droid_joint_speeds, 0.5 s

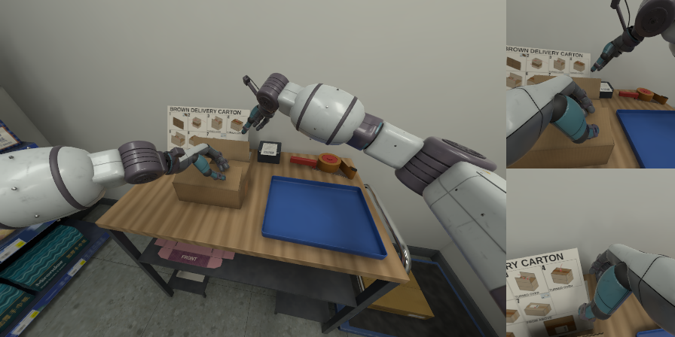R joints 107 31 -71 89 48 -75 105, 930 -35 219, 24 52 -82, 81 -58 -13, 76, tips 22 10 153, 30 106 155, 6 106 154. L joints 108 62 -88 123 48 -34 88, 696 79 162, 8 -65 -76, -98 7 -16, 28, tips 21 -34 153, 30 -82 155, 6 -82 154. Torso joints 431. Base. Camera 224 -4 537, 79 -4 -61, -6 -100 0

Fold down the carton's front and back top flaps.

[-0.13, 0.01, -0.05, -0.01, -0.13, 0.09, 0.13, 0.30, 0.000, 0.000, 0.000, 0.000, 0.002, 0.000, 0.000, 0.000, 0.000, 0.00, 0.00, 0.00, 0.00, 0.00, 0.00, 0.00, 0.76, 0.000, 0.000, 0.000, 0.000, 0.000, 0.000, 0.000, 0.000, 0.000, 0.000, 0.000, 0.000, 0.000]
